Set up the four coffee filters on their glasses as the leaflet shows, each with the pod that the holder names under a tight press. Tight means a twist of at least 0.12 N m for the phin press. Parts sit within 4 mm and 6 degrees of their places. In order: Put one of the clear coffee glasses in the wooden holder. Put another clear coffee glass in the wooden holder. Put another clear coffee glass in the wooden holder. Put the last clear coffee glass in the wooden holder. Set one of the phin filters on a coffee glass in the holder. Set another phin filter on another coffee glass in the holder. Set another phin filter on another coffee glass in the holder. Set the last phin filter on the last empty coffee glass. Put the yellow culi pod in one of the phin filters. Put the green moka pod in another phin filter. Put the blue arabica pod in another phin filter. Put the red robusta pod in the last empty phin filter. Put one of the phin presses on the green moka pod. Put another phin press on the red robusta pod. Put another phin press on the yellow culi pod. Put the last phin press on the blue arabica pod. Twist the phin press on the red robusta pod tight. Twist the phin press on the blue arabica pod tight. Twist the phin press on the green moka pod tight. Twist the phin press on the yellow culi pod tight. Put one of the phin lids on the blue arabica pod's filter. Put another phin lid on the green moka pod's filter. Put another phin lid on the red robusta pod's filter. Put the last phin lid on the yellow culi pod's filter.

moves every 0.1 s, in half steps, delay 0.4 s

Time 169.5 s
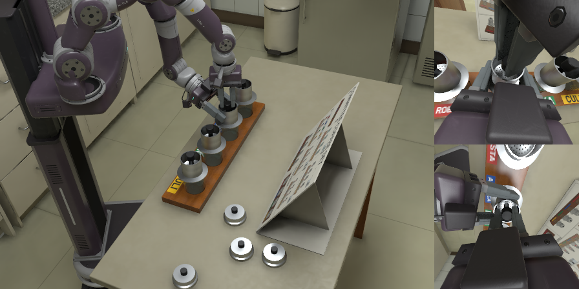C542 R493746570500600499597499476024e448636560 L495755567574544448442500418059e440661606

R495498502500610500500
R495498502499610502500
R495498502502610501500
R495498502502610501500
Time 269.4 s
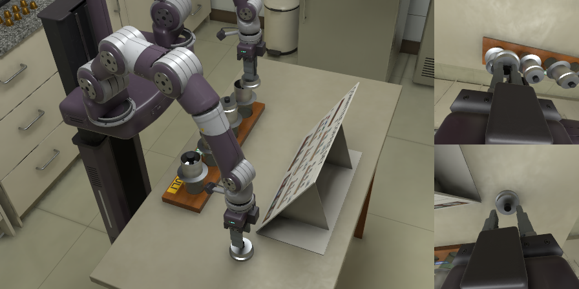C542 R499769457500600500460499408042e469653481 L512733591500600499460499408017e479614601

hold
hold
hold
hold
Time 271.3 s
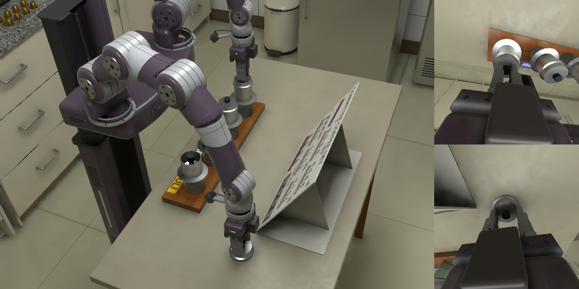C542 R499776456500600500460499408042e471659479 L507742598500600500460500408017e484618602

hold
hold
hold
L499500502500500500519
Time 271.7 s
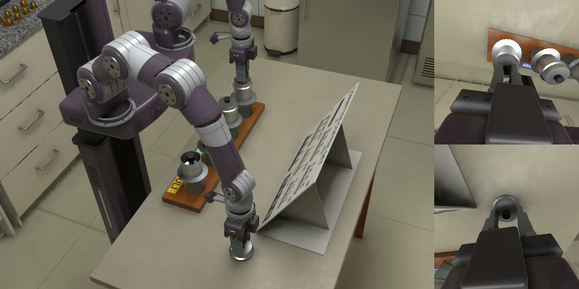C542 R499776456500600500460499408025e471659479 L507742598500600500460500408017e485619602

hold
hold
L497498501
hold
hold
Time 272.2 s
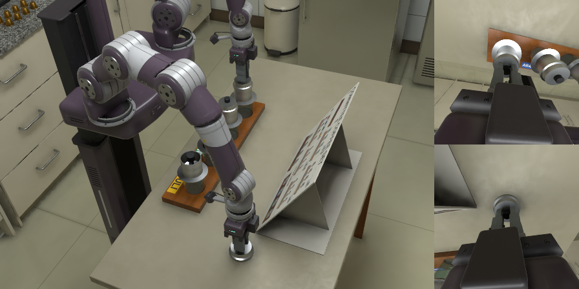C542 R499776456500600500460499408017e471659479 L507742598500600500460500408036e485619602

R499494502 L499496502
R499476502 L499480502
R496454505 L500462504
R489428517500504500500 L510448524
R482412532500506500500e487460516 L521444548e471470527
R475412550502508501500 L533456568
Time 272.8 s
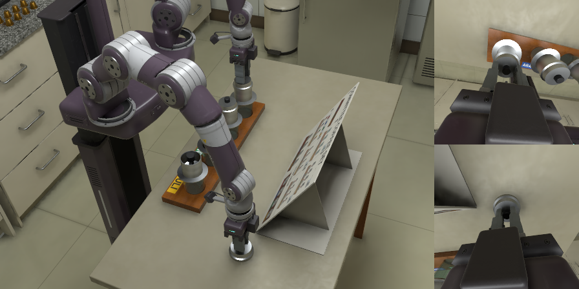C542 R499775456500600500460499408017e470658479 L507742598500600500460500408036e483618603

R467418564502508501500 L541472580
R460430574502508501500 L543480583
R458440580502508501500 L542482580503498499500
R455448583502508501500 L533486566
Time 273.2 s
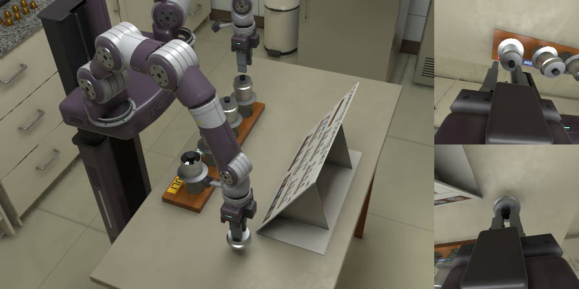C542 R497760460500600499458499409017e465643486 L510731604500600500460500408036e477612608

R451452586501508503500 L524490547
R451456586502506501500 L509494525
R452458589504506502500
R451460588504508502500
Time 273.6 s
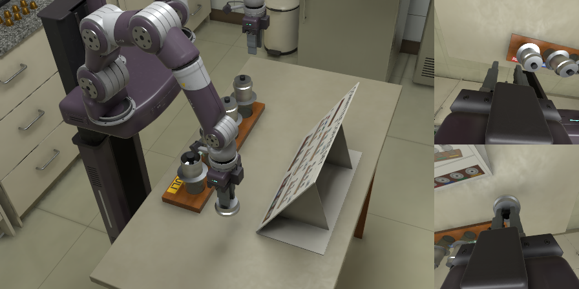C542 R489746476501600499452499412017e456628498 L520727621500600499461499408036e480612614

R452464584502508501500 L498498499
R460478570502506501500
R472494551
R485500526
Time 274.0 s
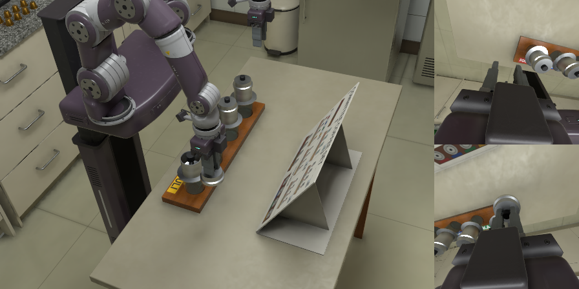C542 R480736495501600499448499415017e445618511 L522726626500600500461500408036e481613616

hold
hold
hold
hold
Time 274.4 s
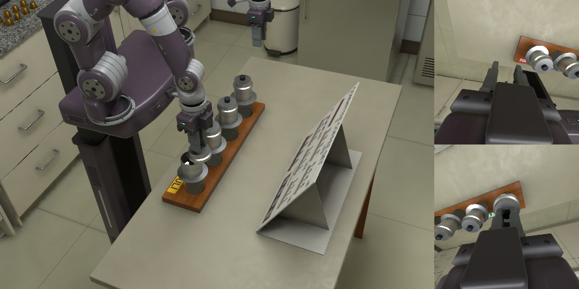C542 R472733509500600499445499416017e439615517 L522726626500600500461500408036e481613615

hold
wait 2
L499500497
hold
hold
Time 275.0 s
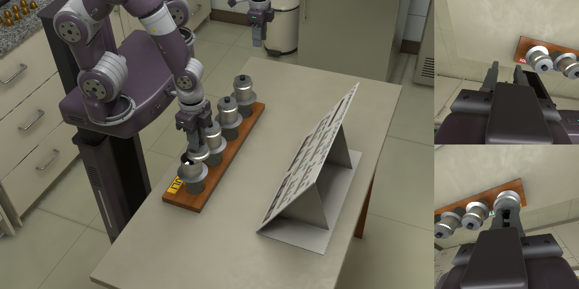C542 R472733509500600500445500416017e439615517 L522726626500600500461500408036e481613615

hold
R486506507 Le490508498
R472512514e496502505 Le488508497
R467520517e510500502
R470526514e529502499 Le500498500
R484526508 L498500499
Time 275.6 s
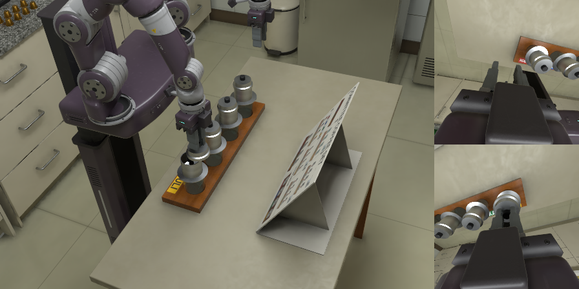C542 R472733509500600500445500416017e438616517 L522726625500600500461500408036e481613615

R495520502
R498518499
R498516499
hold
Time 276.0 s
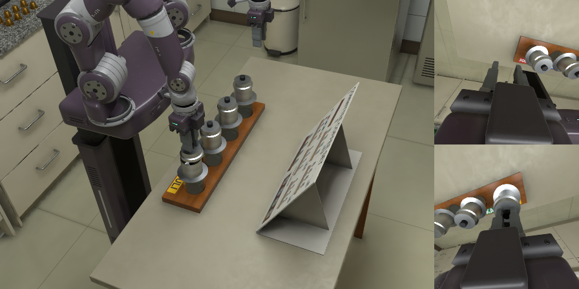C542 R466738512500600499445500416017e442616517 L522726626500600500461500408036e480614615

R497502501500500500519
hold
hold
hold
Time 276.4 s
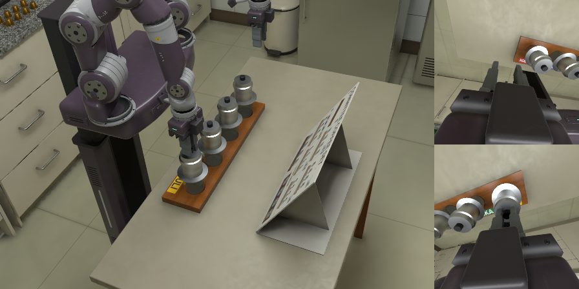C542 R466742512500600500445500416017e445618517 L522726625500600500461500408036e480614615

R498496499
R499480497
R499462493
R492458468500496500500
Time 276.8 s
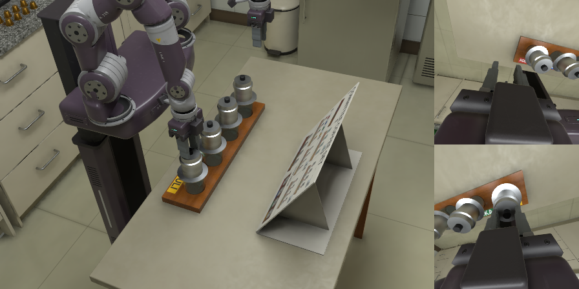C542 R466742513500600500445500416036e445619517 L522726625500600500461500408036e480614615

R484462439500492500500
R479478415500490500500
R476496406499488502500
R477506404499488502500
